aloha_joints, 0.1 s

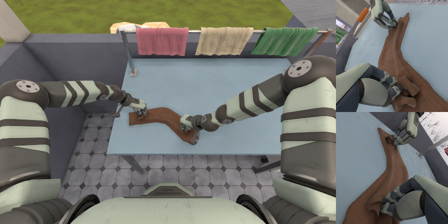R joints 111 20 24 117 -2 25 -60, 438 -84 830, 0 0 -100, 72 69 0, 0, tips 13 30 105, 18 42 105, 3 41 105, -10 38 102. L joints 99 31 40 81 9 -28 -105, 528 143 830, 0 0 -100, -17 99 0, 0, tips 18 -40 101, 19 -51 107, 5 -40 104, -10 -38 102. Torso joints 758. Base. Head 0 57. Camera 125 0 1477, 54 0 -84, 0 -100 0
[1.721, 0.546, 0.697, 1.407, 0.148, -0.488, -1.832, 0.00, 0.018, -0.040, 0.101, 0.019, -0.051, 0.107, 0.005, -0.040, 0.104, -0.010, -0.038, 0.102, 1.930, 0.353, 0.414, 2.037, -0.040, 0.438, -1.051, 0.00, 0.013, 0.030, 0.105, 0.018, 0.042, 0.105, 0.003, 0.041, 0.105, -0.010, 0.038, 0.102, 0.758, 0.000, 0.000, 0.000, 0.000, 1.000]

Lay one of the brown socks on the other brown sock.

[1.721, 0.568, 0.683, 1.451, 0.139, -0.458, -1.843, 0.00, 0.018, -0.067, 0.084, 0.016, -0.023, 0.094, 0.004, -0.033, 0.099, -0.010, -0.038, 0.102, 1.913, 0.344, 0.417, 2.059, -0.045, 0.480, -1.053, 0.00, 0.019, 0.069, 0.081, 0.015, 0.019, 0.092, 0.005, 0.030, 0.098, -0.010, 0.039, 0.102, 0.758, 0.000, 0.000, 0.000, -0.001, 1.000]
